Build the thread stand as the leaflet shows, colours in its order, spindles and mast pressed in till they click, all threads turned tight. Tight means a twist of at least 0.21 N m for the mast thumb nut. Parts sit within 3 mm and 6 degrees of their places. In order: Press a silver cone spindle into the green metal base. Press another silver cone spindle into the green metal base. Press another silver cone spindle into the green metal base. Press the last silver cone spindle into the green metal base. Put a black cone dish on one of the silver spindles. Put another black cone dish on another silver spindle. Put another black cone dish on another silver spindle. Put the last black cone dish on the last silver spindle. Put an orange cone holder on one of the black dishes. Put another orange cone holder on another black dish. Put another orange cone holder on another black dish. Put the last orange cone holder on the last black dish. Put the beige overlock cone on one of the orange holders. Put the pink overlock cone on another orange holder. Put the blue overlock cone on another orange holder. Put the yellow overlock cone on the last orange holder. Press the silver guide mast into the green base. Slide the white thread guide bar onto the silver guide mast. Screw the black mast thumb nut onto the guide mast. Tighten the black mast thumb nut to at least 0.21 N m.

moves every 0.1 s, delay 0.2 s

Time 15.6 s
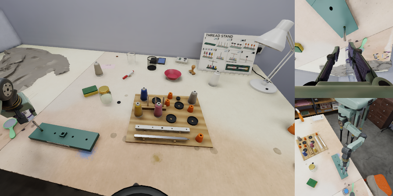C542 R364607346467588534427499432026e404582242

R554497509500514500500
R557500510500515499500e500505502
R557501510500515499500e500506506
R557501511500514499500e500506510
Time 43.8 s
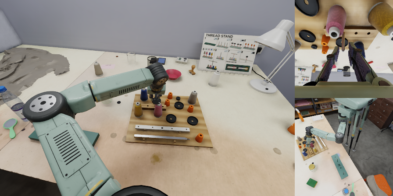C542 R507625389502588547400500505025e430569311

R500504500
hold
R500500500500500500482
hold
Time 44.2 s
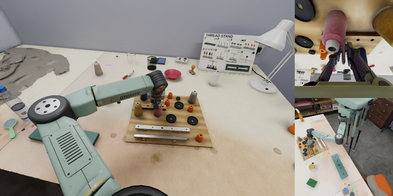C542 R507629389502588547400500505017e430571311

hold
hold
hold
hold
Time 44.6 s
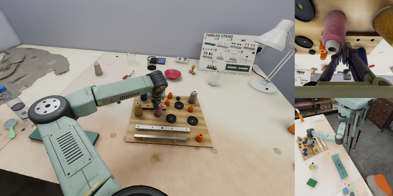C542 R507629389502588547400500505008e430571311

hold
hold
R500488500
R499475499
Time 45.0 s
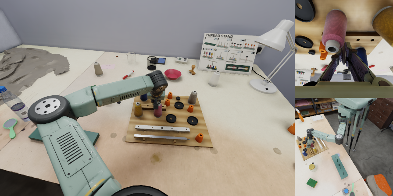C542 R507629389502588547400500505007e430571311

R497459498
R493450495
R483450490500499500500
R472457483499498500500e482483475
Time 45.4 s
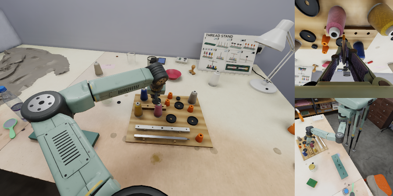C542 R506614388502588547400500505007e429563309

R462469477499497500500e475492467
R456480472500497500500
R452490470500496500500
R451497469499496500500
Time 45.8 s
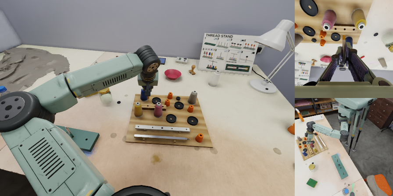C542 R492600379501588547400500502007e420559296

R450501469499496500500
R449502468500497500500
R449501468500497500500
R450501468499496500500
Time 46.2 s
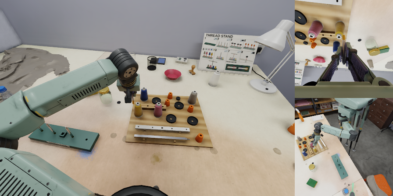C542 R472600366499588548400500497007e409561275

R452502469499496501500
R451502470499496501500e492516448
R450502469499496500500
R451503469500496500500
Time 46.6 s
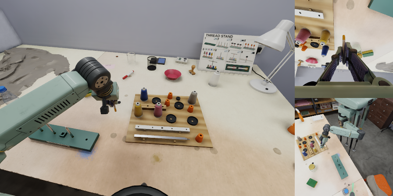C542 R452600353496588547400500492007e404567252

R453508470500497500500
R454514471500497500500
R459522474499497500500
R467529480499497501500
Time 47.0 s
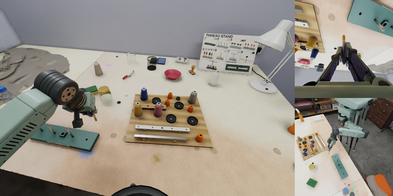C542 R433603340495588547401501488007e405575231

R477536486
R486538491500499500500
R494532495
R498523498
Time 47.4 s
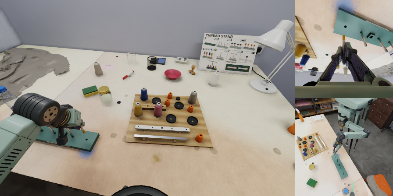C542 R422617334493588546401500485007e408584220

R500511500
R500504500
hold
hold
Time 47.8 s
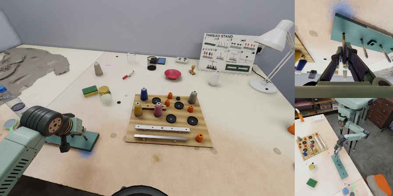C542 R422623334493588546401500485007e409588218

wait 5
R501505501500500501500
R501510502499500501500
R501513502
R500511500
R500507500
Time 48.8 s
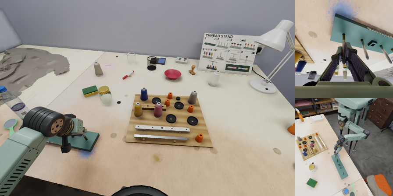C542 R422625334492589546401499485007e409589219

hold
hold
hold
R500505500
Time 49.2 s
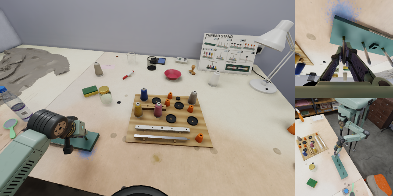C542 R422628334492589546401499485007e409590219

R500510500
R500512500e502511499
R500510499
R500511500
R500509500
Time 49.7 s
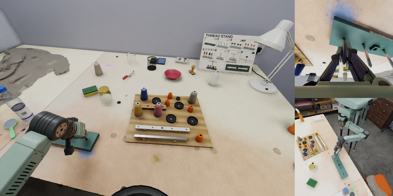C542 R422630334492588546401499485007e409592219

R500503500
R500497500
R500496500
hold
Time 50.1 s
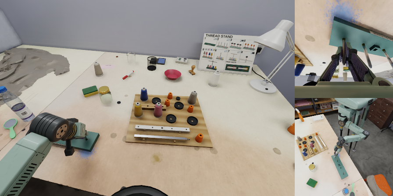C542 R422630334492588546401499485007e409592219

hold
R500496500500500500518
hold
hold
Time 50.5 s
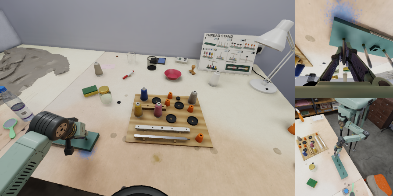C542 R422630334493589546401499485009e409591219

R500501499500500500500
R500501500
hold
hold
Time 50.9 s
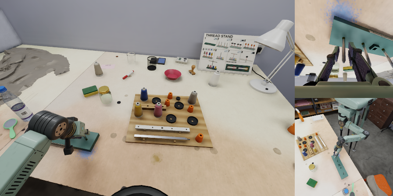C542 R422629334492589546401499485026e409591219

hold
R500489500
R501475500
R501459500500499500500
R502450502500497500540
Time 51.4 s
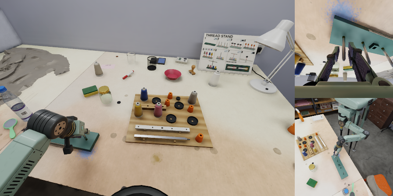C542 R422624334492589546401499485026e408588219

R506448506499492500540
R513455510498486499540
R521470517497477499540
R526485521496470498500
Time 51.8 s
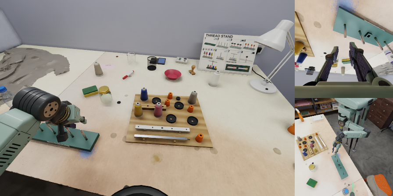C542 R425605336488589544403499474039e406574226

R529498524495467498500e499464565
R530504525496466497500
R532506525497465497500
R533507524497464496500
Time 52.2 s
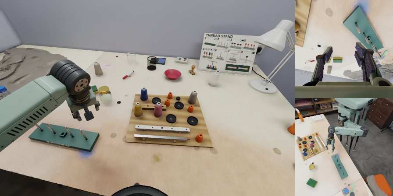C542 R436602345474592529424499436071e405559251

R532506524497464496500
R532506524498465495500
R533506525499464495500
R532506524499465495500
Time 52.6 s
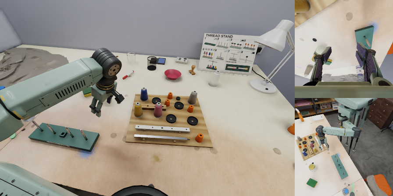C542 R449604356469595511465499406071e413552278

R533506525500465495500
R532506525501466495500
R532506525502465495500
R533507525502464495500
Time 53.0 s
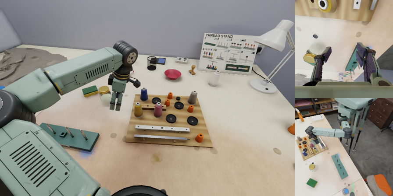C542 R462607366474597496513499401071e423551297

R532507525503465495500
R533506526503465495500
R532506525504465496500
R533506526505464497500
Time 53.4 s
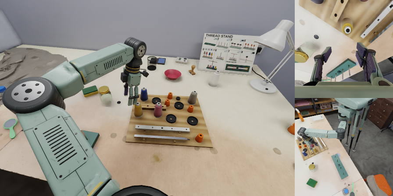C542 R475609376485598488559499419071e432554310

R532506525505465497500e520508519
R533506526505465497500e521509519
R533506526506465498500
R532506526506466499500
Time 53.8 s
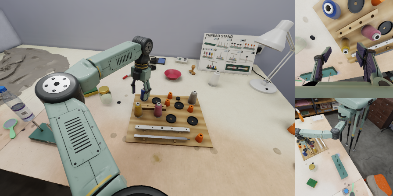C542 R489612387495599489591500459071e442557319

R532507526506465499500
R532510526506465500500
R529518524506468500500
R525528520505473500500
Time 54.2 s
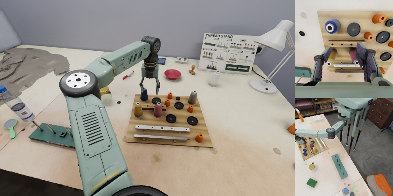C542 R502615397500600495600500507071e452558325

R516537514503482500500
R509540508502490501500
R503535503502495501500
R501524501
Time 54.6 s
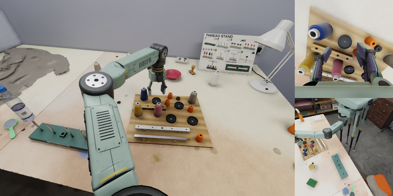C542 R509628404500600499594500534071e458564330

R500512500
hold
hold
hold
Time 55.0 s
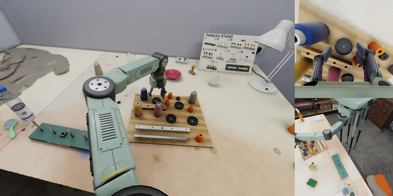C542 R510635404500600500593500536071e458567330

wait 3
R500506500
R500512499500500500495
R500515499
R500513499
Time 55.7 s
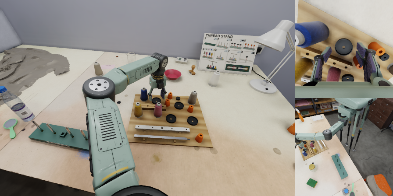C542 R510637404500600500593500536070e458568330

R500507500
hold
hold
R500500500500500500460
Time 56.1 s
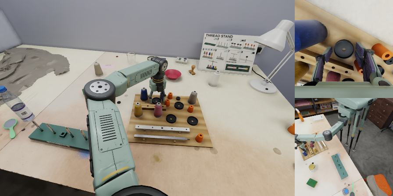C542 R510640403500600500593500536066e458570330

R500500500500500500460
R500500500500500500460
R500500500500500500460
R500500500500500500460
R500500500500500500490
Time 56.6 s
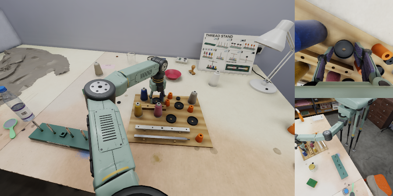C542 R510640403500600500593500536057e458570330

R500500500500500500490
R500500500500500500490
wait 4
R500489500
R499476499
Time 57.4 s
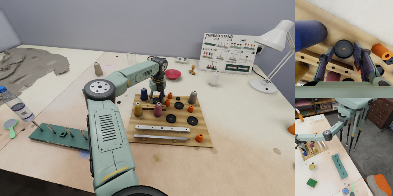C542 R510640403500600500593500536056e458570330

R494459498
R488451495
R477450491
R467457487
